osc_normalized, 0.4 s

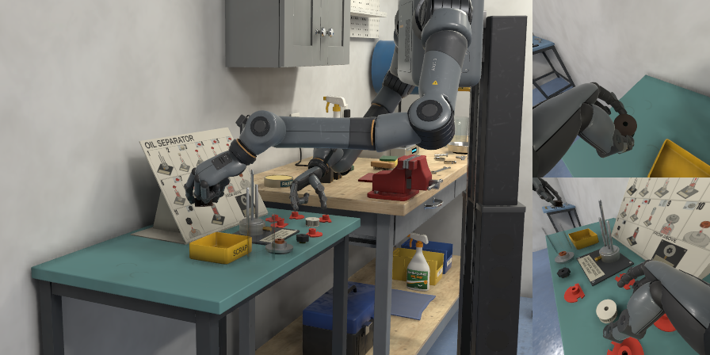R 384 -173 51, -20 61 -77, 97 23 -7, 47, tips 17 3 124, 27 89 125, 6 43 74, -13 40 66. L 634 322 174, 22 -45 -86, -85 -53 6, 21, tips 17 -21 123, 26 -72 125, 6 -45 63, -13 -42 57. Base. Camera 446 1897 502, 3 -98 -17, -100 -3 0

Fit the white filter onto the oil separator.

[-0.045, 0.135, -0.144, 0.000, 0.001, -0.006, 0.24, 0.000, 0.032, 0.000, -0.003, -0.033, 0.000, 0.000, 0.000, 0.000, 0.000, 0.000, 0.000, 0.000, 0.000, 0.000, 0.000, 0.000, 0.000, 0.87, 0.000, 0.000, 0.000, 0.000, 0.000, 0.000, 0.000, 0.000, 0.000, 0.000, 0.000, 0.000, 0.000, 0.000, 0.000]
